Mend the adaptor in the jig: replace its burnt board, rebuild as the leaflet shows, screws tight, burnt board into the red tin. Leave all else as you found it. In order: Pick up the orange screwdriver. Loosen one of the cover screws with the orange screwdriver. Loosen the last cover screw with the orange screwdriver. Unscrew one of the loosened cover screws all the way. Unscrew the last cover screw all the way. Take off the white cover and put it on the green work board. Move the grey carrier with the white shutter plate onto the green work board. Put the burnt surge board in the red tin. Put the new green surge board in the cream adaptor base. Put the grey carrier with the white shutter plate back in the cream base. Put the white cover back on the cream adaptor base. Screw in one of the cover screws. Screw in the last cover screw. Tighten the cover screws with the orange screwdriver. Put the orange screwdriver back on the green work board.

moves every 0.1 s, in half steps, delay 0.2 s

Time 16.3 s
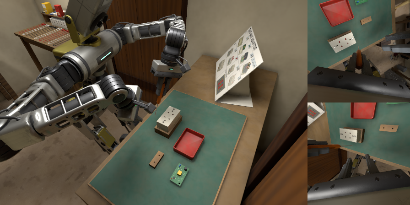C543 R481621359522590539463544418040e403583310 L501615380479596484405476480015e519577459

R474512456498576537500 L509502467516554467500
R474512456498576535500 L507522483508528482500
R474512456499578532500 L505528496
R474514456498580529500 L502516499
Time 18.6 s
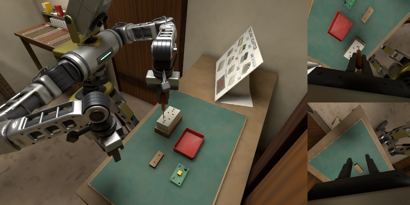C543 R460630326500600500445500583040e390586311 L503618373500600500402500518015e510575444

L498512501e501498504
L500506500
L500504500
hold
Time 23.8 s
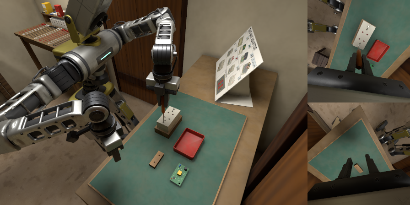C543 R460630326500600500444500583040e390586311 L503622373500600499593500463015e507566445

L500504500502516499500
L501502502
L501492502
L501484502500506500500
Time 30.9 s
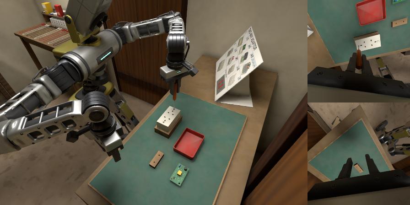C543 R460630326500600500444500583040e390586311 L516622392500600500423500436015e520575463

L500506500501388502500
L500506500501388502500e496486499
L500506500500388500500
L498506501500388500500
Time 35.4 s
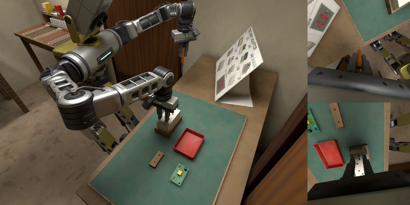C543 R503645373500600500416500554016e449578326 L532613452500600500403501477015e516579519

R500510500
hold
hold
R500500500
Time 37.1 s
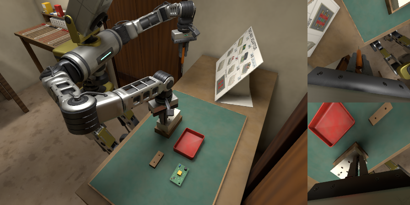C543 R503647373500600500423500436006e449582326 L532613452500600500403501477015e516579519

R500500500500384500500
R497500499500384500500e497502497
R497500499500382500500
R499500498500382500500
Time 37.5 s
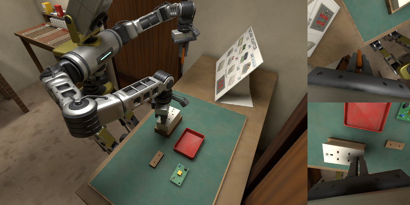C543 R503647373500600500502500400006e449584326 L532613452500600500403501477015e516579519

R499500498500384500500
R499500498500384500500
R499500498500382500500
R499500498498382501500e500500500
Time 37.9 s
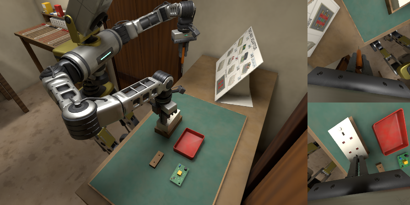C543 R503647373501600500580500440006e449586325 L532613452500600500403501477015e516579519

R499500498498384501500
R501500497500384500500
R501500497500382500500
R501500497500382500500
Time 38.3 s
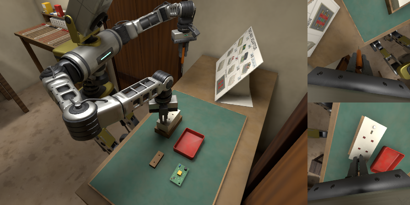C543 R503647373500600501597500525006e449587325 L532613452500600500403500477015e516579519

R501500497498384501500e500498500
R499500498498384501500
R499500498499382498500
R500500500500382500500
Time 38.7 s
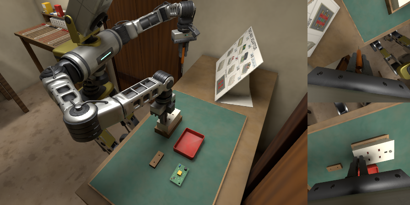C543 R503647373500600500541500591006e449587325 L532613452500600500403501477015e516579519

R500500500500384500500
R500500500500392500500
R502500499500432500500e500498500
R500500500500476500500
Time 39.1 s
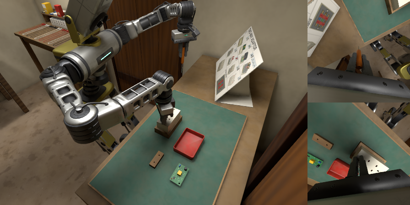C543 R503647373500600500456500590006e449589325 L532613452500600500403501477015e516579519

hold
hold
R502500499500502500510
hold
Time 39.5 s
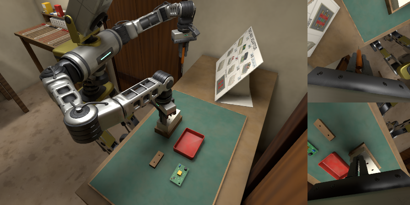C543 R503647373500600500447500585006e449588325 L532613452500600500403501477015e516579519

R500500500500500500500
hold
R500500500500508500500
R500500500500550500500
R501500502500594500500
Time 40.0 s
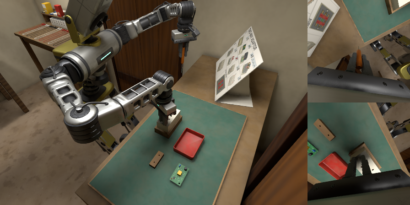C543 R503647373500600500448500585016e449588325 L532613452500600500403501477015e516579519

R501500502500612500500
R500500500500616500500e497490499
R500500500500616500500
R500500500500616500500
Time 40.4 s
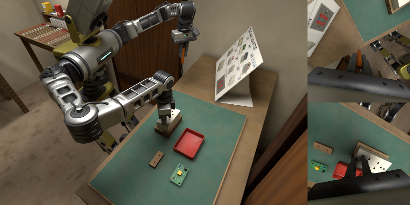C543 R503647373500600500515500599016e449588325 L532613452500600500403501477015e516579519

R500500500500618500500
R499500498500618500500
R499500498500616500500e497492499
R500500500500616500500
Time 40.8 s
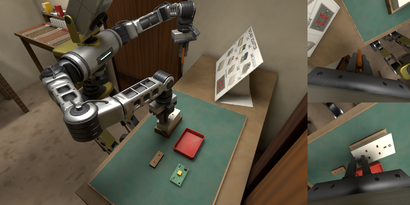C543 R503647373500600500587500550016e449587325 L532613452500600500403501477015e516579519

R501500502500616500500
R500500500500618500500
R500500500500618500500e498488501
R498500501500616500500
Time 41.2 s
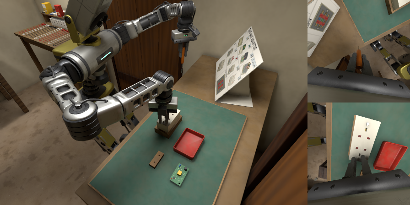C543 R503647373500600500593500464016e449586325 L532613452500600500403501477015e516579519

R500500500500616500500
R500500500500616500500
R500500500500616500500
R500500500500618500500
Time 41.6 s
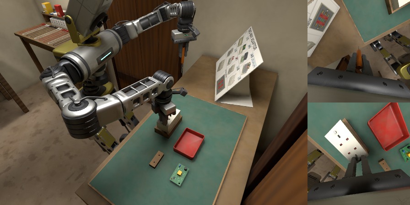C543 R503647373500600500530500404016e449584325 L532613452500600500403501477015e516579519

R500500500500618500500e501486504
R500500500500616500500
R500500500500616500500
R500500500500616500500
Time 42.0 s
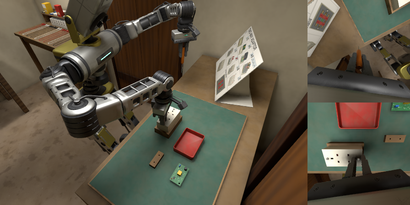C543 R503647373500600500444500417016e449582326 L532613452500600500403501477015e516579519

R500500500500616500500
R500500500500618500500
R500500500500618500500e501488504
R500500500501608502500
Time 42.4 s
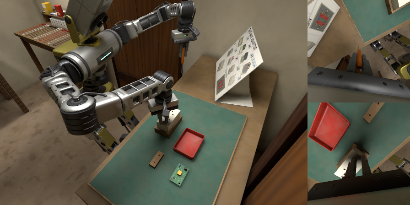C543 R503647373500600500400500492016e449581326 L532613452500600500403501477015e516579519

R500500500501566502500
R500498500500522500500
hold
R500500500500500500500
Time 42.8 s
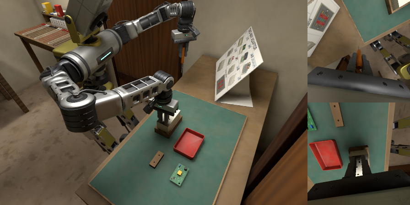C543 R503647373500600500415500553016e449579326 L532613452500600500403501477015e516579519

R500500500500500500484
hold
hold
hold
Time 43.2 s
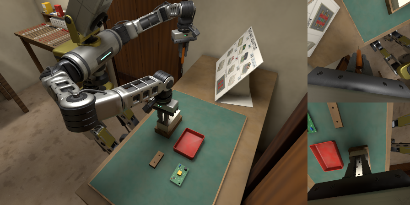C543 R503647373500600500415500553006e449579326 L532613452500600500403501477015e516579519

R500500500500492500500
R500500500500450500500
R500500500500406500500
R500500500500386500500e503504501
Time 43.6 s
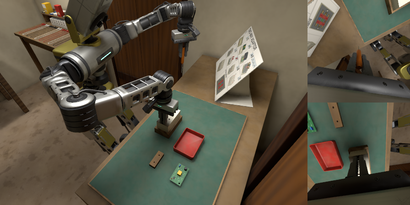C543 R503647373500600500411500546006e449580326 L532613452500600500403501477015e516579519

R500500500500384500500
R500500500500384500500
R500500500500382500500
R500500500500382500500
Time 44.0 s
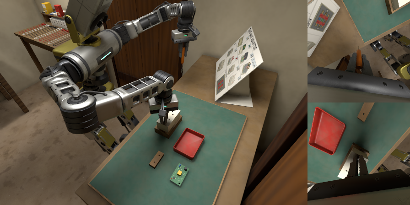C543 R503647373500600500407500464006e449581326 L532613452500600500403501477015e516579519

R500500500500384500500
R500500500500384500500e497502497
R500500500500382500500
R499500498500382500500
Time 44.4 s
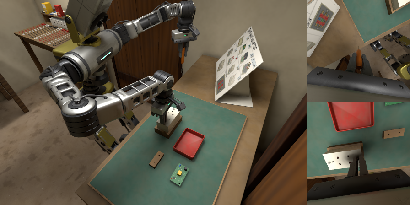C543 R503647373500600500471500404006e449583326 L532613452500600500403501477015e516579519

R499500498500384500500
R499500498500384500500
R499500498500382500500e497502497
R499500498500382500500
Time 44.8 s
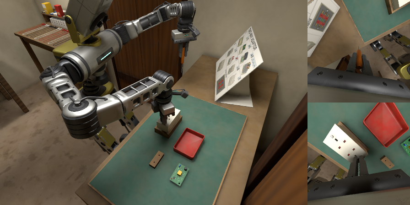C543 R503647373500600500557500418006e449585325 L532613452500600500403501477015e516579519

R499500498500384500500
R499500498500384500500
R499500498500382500500
R499500498498382501500e500500500
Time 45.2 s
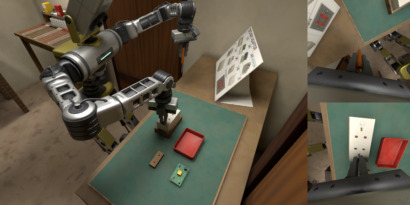C543 R503647373500600501600500493006e449586325 L532613452500600500403501477015e516579519

R499500498498384501500
R500500500500384500500
R500500500500382500500
R499500498500382500500
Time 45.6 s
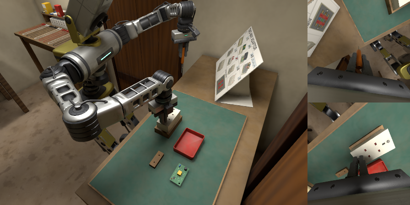C543 R503647373500600500568500574006e449587325 L532613452500600500403500477015e516579519

R499500498500382500500e500498500
R500500500500384500500
R500500500497392499500
R500500500499432498500
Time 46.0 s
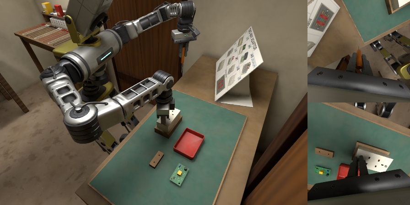C543 R503647373500600501484499599006e449588325 L532612452500600500403501477015e516579519

R500500500500476500500
hold
hold
R500500500500500500510
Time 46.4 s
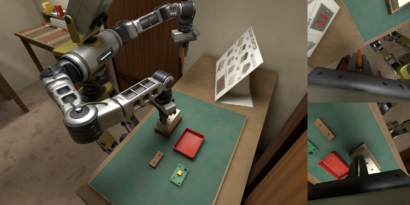C543 R503647373500600500445500584006e449589325 L532613452500600500403501477015e516579519

hold
hold
hold
R500500500500510500500
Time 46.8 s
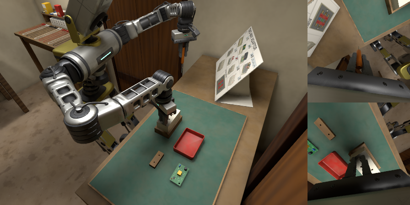C543 R503647373500600500445500584016e449589325 L532613452500600500403501477015e516579519

R500500500500550500500
R500500500500594500500
R500500500500614500500e497492499
R500500500500616500500
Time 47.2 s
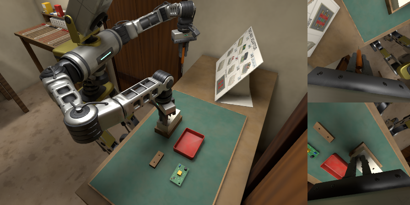C543 R503647373500600500470500595016e449589325 L532613452500600500403501477015e516579519

R500500500500616500500
R500500500500618500500
R500500500500618500500e497490499
R500500500500616500500
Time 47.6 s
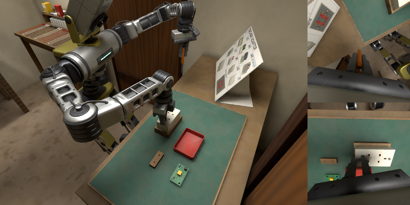C543 R503647373500600500555500583016e449587325 L532613452500600500403501477015e516579519

R500500500500616500500
R500500500502618499500
R500500500502618499500
R500500500500616500500e501490502
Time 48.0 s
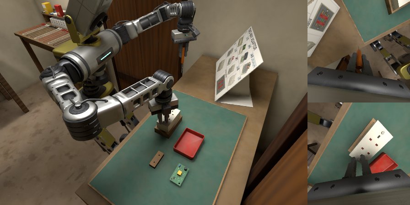C543 R503647373500600500600500509016e449586325 L532613452500600500403501477015e516579519

R500500500500616500500
R500500500500618500500
R500500500500618500500
R500500500500616500500
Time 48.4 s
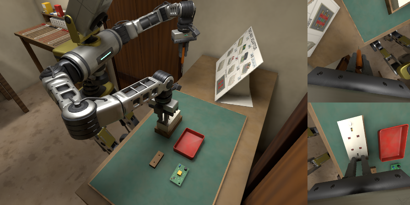C543 R503647373500600500569500427016e449585325 L532613452500600500403501477015e516579519

R500500500500616500500e498488501
R500500500500618500500
R500500500500618500500
R500500500500616500500
